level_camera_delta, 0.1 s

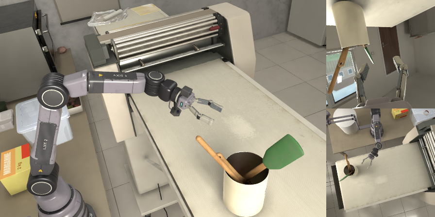R 85 488 597, 81 28 -51, 51 8 86, 57. Camera 678, -7 60 80, 99 12 0

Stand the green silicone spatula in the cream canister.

R498499503500500500535
